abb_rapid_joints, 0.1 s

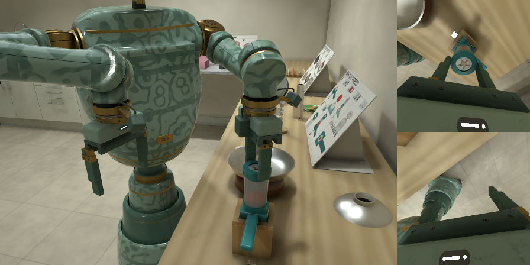R joints 112 52 -109 125 -115 95 20, 389 -218 1018, 0 -1 -100, 37 -93 1, 110. L joints 72 3 -52 75 117 -152 -174, 525 25 1012, 0 0 -100, 93 -38 0, 58. Torso joints 351. Base. Camera 899 -362 1318, -77 50 -39, 56 83 -4
T_ROB_R: MoveAbsJ [112.1,52.4,-109.3,124.8,-114.8,95.4,19.8], vmax, fine, tool0;
T_ROB_R: g_MoveTo 110.0;
T_ROB_L: MoveAbsJ [72.0,2.8,-52.4,74.6,116.8,-151.6,-173.5], vmax, fine, tool0;
T_ROB_L: g_MoveTo 58.3;
Set_torso [350.5];
Set_base [0.0,0.0,0.0];

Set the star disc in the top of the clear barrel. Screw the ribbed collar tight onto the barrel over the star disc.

T_ROB_R: MoveAbsJ [112.1,52.3,-109.3,124.6,-114.8,95.4,19.7], vmax, fine, tool0;
T_ROB_L: MoveAbsJ [71.6,2.2,-51.7,73.7,116.9,-152.7,-173.8], vmax, fine, tool0;
T_ROB_L: g_MoveTo 49.3;
